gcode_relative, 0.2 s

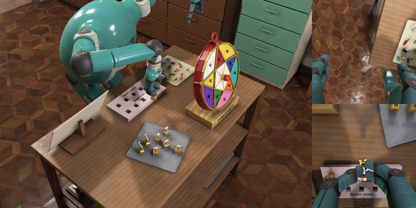R 443 -218 120, 1 0 -100, -11 -99 0, 0, tips 0 -9 145, 12 8 146, -12 8 147. L 362 379 211, 1 0 -100, 0 -100 0, 126, tips 0 75 145, 12 -74 147, -12 -74 147. Base. Camera 994 -1187 1090, -35 64 -68, 87 50 2

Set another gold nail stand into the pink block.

T1 G91 G1 X-29.4 Y36.5 Z-13.0 A-0.1 B0.2 C-0.7 S0.0
